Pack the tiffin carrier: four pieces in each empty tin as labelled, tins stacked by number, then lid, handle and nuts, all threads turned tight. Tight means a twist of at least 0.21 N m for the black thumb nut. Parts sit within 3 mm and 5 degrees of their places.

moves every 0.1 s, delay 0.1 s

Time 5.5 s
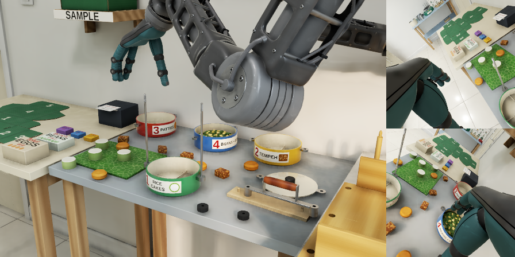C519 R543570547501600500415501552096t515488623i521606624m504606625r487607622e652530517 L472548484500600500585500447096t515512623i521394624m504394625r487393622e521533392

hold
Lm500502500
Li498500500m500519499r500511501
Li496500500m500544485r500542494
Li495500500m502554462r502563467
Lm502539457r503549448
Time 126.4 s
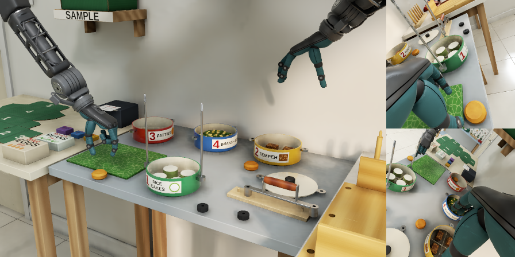C519 R573560530500600499415500552096t515488623i521606624m504606625r487607622e605475440 L433613530500599487403503524028t515483624i515423625m507456574r490460566e365492565

hold
hold
hold
hold
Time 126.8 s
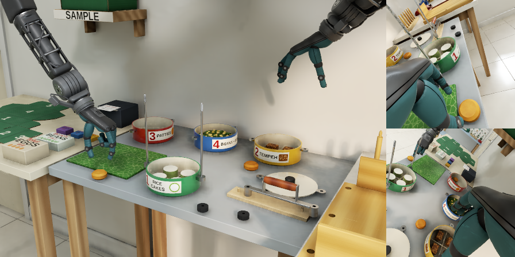C519 R573560530500600499415500552096t515488623i521606624m504606625r487607622e605475440 L433614529498599485404503529028t515483624i515423625m507456574r490460566e367493569

hold
L501501500
hold
hold
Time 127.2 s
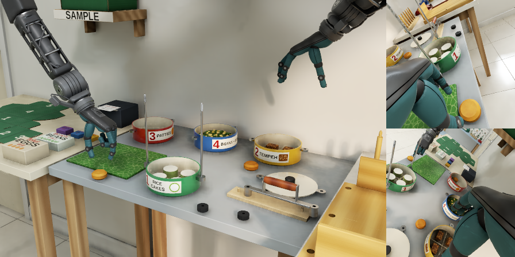C519 R573560530500600499415500552096t515488623i521606624m504606625r487607622e605475440 L433614529498599485404503529028t515483624i515423625m507456574r490460566e367493569

hold
L498504495t500504500i500495500
L497508491
L497512489
L498514491t500502500
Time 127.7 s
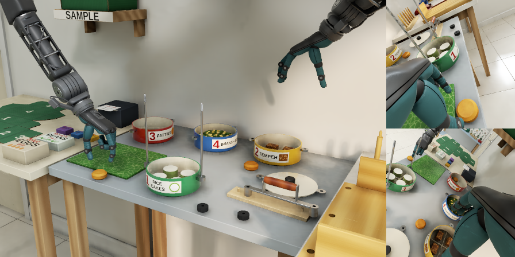C519 R573560530500600499415500552096t515488623i521606624m504606625r487607622e605475440 L432616527498599485404503529033t515486624i515420625m507456574r490460566e367494567

L499516495
L499517497
L500515500
L500512500
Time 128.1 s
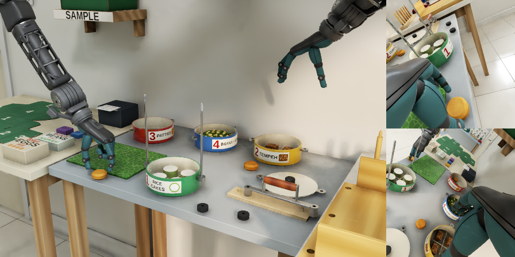C519 R573560530500600499415500552096t515488623i521606624m504606625r487607622e605475440 L432622525498599485404503529035t515488624i515419625m507456574r490460566e369499562

L500507500
hold
hold
hold
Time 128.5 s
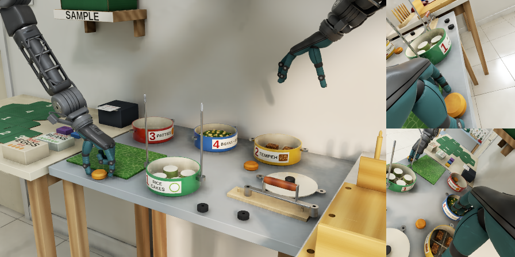C519 R573560530500600499415500552096t515488623i521606624m504606625r487607622e605475440 L432626525498599485404503529035t515488624i515419625m507456574r490460566e370501561

hold
Lt500494500i500505500
hold
Li500505500
Lt500496500i500504500
Li500504500
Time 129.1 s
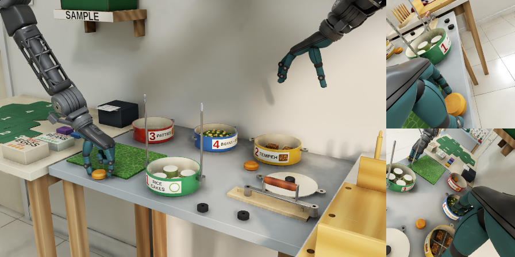C519 R573560530500600499415500552096t515488623i521606624m504606625r487607622e605475440 L432625525498599485404503529026t515482624i515424625m507456574r490460566e370501561

Lt500496500i500504500
Lt501498500i501503500m500500499
Lt501497500m500500497r500499498
L500498501t500495499i500505499r500500497
L501488503m500500497
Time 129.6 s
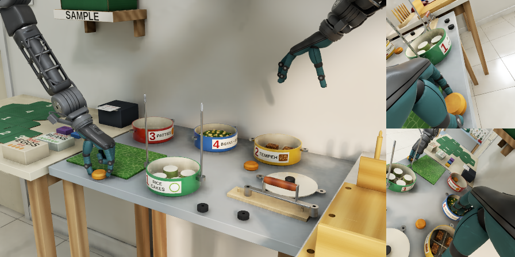C519 R573560530500600499415500552096t515488623i521606624m504606625r487607622e605475440 L432625525498599485404503529025t515481625i515426625m507456572r490459564e370501561

L503477509m500500497r500500497
L508472526i501504500
L513473543500499500500
L518478554500495500500
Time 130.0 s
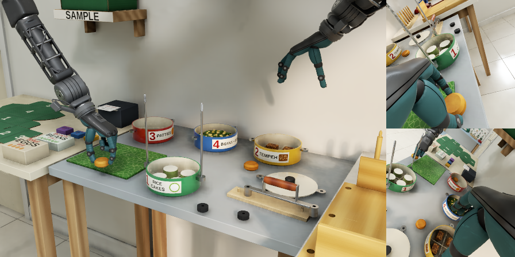C519 R573561530500600499415500552096t515488623i521606624m504606625r487607622e605475440 L434616532498599486404502529024t515480624i515426625m507456569r490459561e368496568

L520482556500490500500
L521486556500487500500
L522488557500487500500
L524490557500490500500
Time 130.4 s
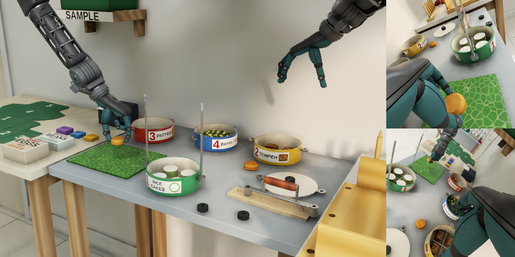C519 R573560530500600500415500552096t515488623i521606624m504606625r487607622e605475440 L442609555500599485401502515024t515480624i515426625m507456569r490459561e371489582

L525491557500493500500
L525493556
L524495554e523493529
L524497553e524496525
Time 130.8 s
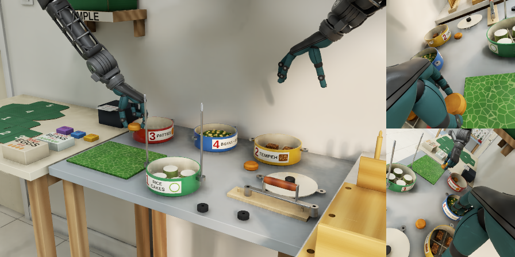C519 R573560530500600500415500552096t515488623i521606624m504606625r487607622e605475440 L452606578501599485400502507024t515480624i515426625m507456569r490459561e378485594

L523500551e525499522
L520504542e523503517
L514509529e518508509
L507508514e510507503
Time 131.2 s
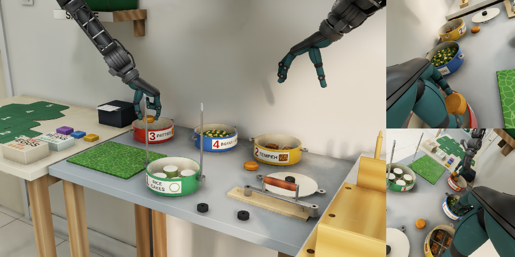C519 R573560530500600500415500552096t515488623i521606624m504606625r487607622e605475440 L461607597501599485400502507024t515480624i515426625m507456569r490459561e388485603

Le503503500
hold
L499500500
hold
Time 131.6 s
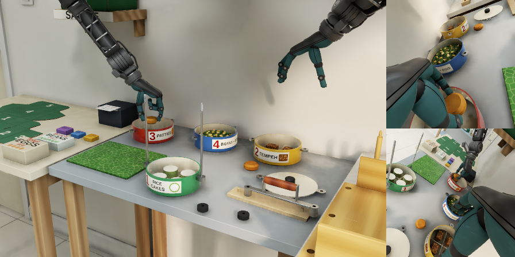C519 R573560530500600499415500552096t515488623i521606624m504606625r487607622e605475440 L462609599501599485400502507024t515480624i515426625m507456569r490459561e390486604

hold
hold
L499500500
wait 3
L499510500
L499520500
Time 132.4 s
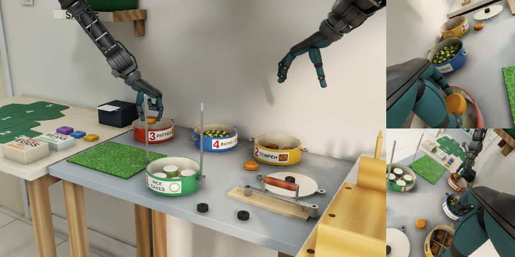C519 R573560530500600500415500552096t515488623i521606624m504606625r487607622e605475440 L462609599501599485400502507024t515480624i515426625m507456569r490459561e390486603

L499528499
L501529499
L500525500
L500518500t501496500m500500499r500499500
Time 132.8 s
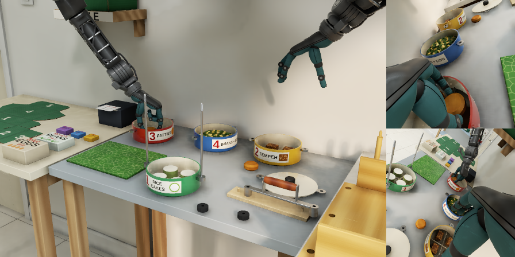C519 R573560530500600499415500552096t515488623i521606624m504606625r487607622e605475440 L462620599501599485400502507024t515480624i515426625m507456569r490459561e393495600

L500510500
hold
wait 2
Lt500498500i500502500
Lt500500499i500501500
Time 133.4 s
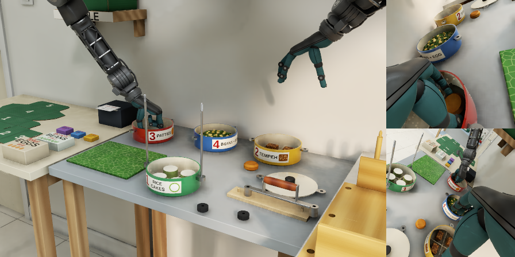C519 R573560530500600500415500552096t515488623i521606624m504606625r487607622e605475440 L462624599501599485400502507024t515480625i515426625m507456568r490458561e395499598

L500499500t500502500i500498500
Lt500503500i500497500
hold
hold
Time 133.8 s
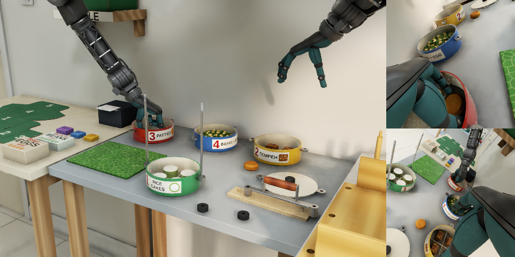C519 R573560530500600499415500552096t515488623i521606624m504606625r487607622e605475440 L462624599501599485400502507027t515482624i515424626m507456568r490458561e395499598

L499499500
L499498501
L500490500m500500501r500500501
L501479500
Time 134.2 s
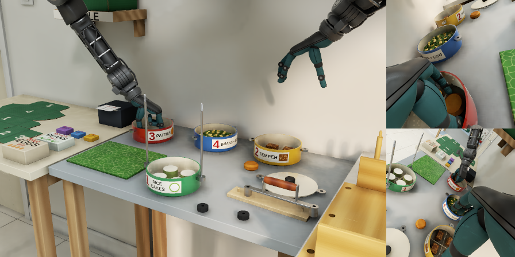C519 R573560530500600499415500552096t515488623i521606624m504606625r487607622e605475440 L462623599501599485400502507028t515483624i515423626m507456568r490458561e395499598

L505469496501499500500m500500503r500501502
L513464486501498500500m500500504r500501503
L525469473503496500500m500500504r500501503
L536480464506494499500
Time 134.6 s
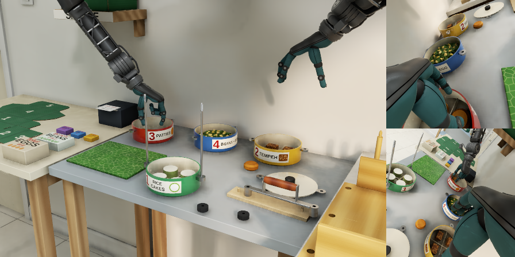C519 R573561530500600500415500552096t515488623i521606624m504606625r487607622e605475440 L465610596501599487400501505029t515484624i515423626m507456572r490459564e391490602

L543490459508492500500m500500502r500500502
L546495458509491500500
L549497461509491501500
L549500462508491501500
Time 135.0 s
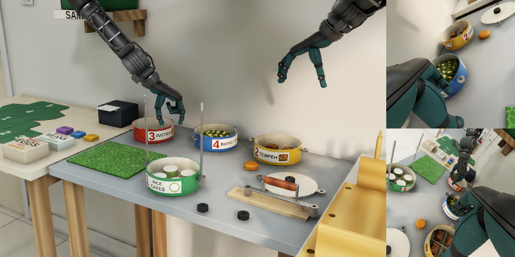C519 R573560530500600499415500552096t515488623i521606624m504606625r487607622e605475440 L485606578502600500400502492029t515484624i515423626m507456574r490460566e402495605

L550501464508492501500
L550502465507492501500e545534485
L551503466506493501500e549532483
L553503468505495501500e551529479
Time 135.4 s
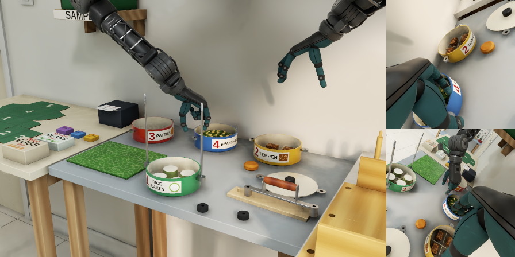C519 R573560530500600499415500552096t515488623i521606624m504606625r487607622e605475440 L504606565500600509402501482029t515484624i515423626m507456574r490460566e415506601

L553505469504497501500e550525476
L553506470e549520474
L552508473e547517473
L550510475e545513471
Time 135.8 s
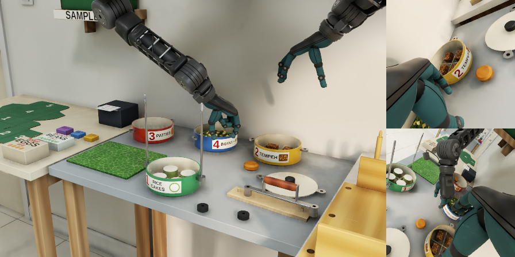C519 R573560530500600499415500552096t515488623i521606624m504606625r487607622e605475440 L526609552498599513402501478029t515484624i515423626m507456574r490460566e436516591

L541512479e538509472
L530513485e528506477
L516511493e516504485
L506506498e507502493
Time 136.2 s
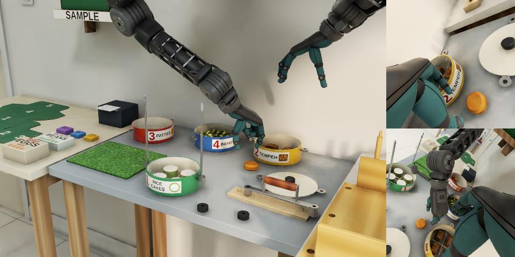C519 R573561530500600499415500552096t515488623i521606624m504606625r487607622e605475440 L542614544498599514402501478029t515484624i515423626m507456574r490460566e453521579

L501501499
hold
hold
L501504496t500504500i500496500
L502509491
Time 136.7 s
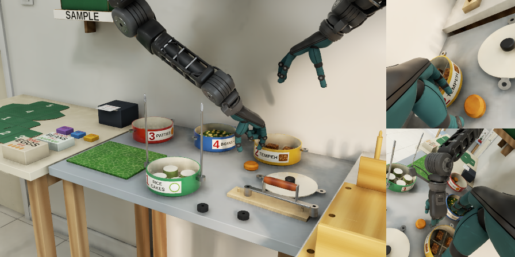C519 R573560530500600499415500552096t515488623i521606624m504606625r487607622e605475440 L542614544498599513402501478029t515484624i515423626m507456574r490460566e454521578

L503513489
L502514491
L501516495
L501516498
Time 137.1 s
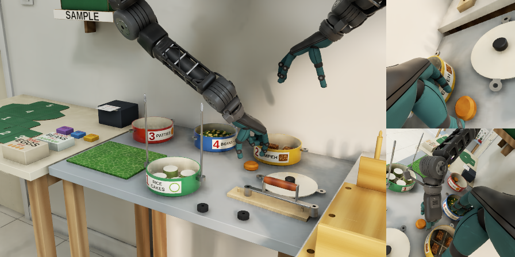C519 R573560530500600499415500552096t515488623i521606624m504606625r487607622e605475440 L543619540498599513402501478034t515487624i515419626m507456574r490460566e456523573

L500515499
L500512500
L500507500
hold
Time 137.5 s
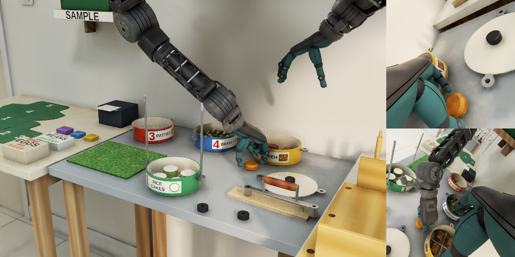C519 R573560530500600499415500552096t515488623i521606624m504606625r487607622e605475440 L543625539498599514402501478034t515487624i515419626m507456574r490460566e457524568

hold
Lt500494500i500505500
hold
Li500505500
Lt500496500i500506500
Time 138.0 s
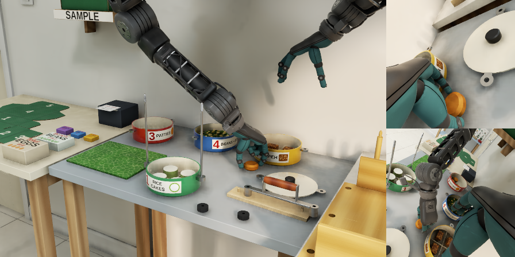C519 R573560530500600500415500552096t515488623i521606624m504606625r487607622e605475440 L543626539498599513402501478028t515483624i515423626m507456574r490460566e457524568

Lt500496500i500506500
Lt500499500i500502500
Lt500496499i501504499m500500498r500500498
Lm500500497r500500497
L499498500t500494499i500506499m500500497
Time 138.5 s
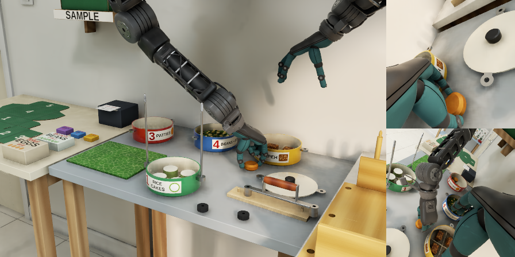C519 R573560530500600499415500552096t515488623i521606624m504606625r487607622e605475440 L543626539498599513402501478025t515481624i515426626m507456573r490460565e457524568

L497489502m500500497r500500497e496497512
L491479505500501500500m500500497e488495524
L476475513500502500500r500499498e474493535
L460477521500503500500e461490541
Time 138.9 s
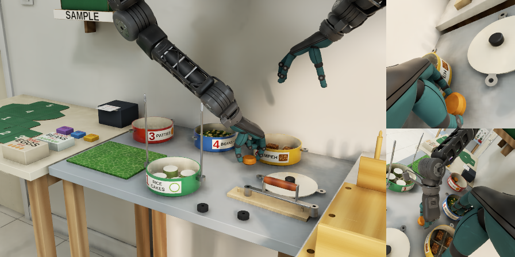C519 R573560530500600500415500552096t515488623i521606624m504606625r487607622e605475440 L541620541499599513402502479024t515481624i515427625m507456569r490459562e455523572

L451480527500504500500e455485542
L450483530500504500500e454482539
L451485532500504500500e453479535
L451486534500504500500e453476531
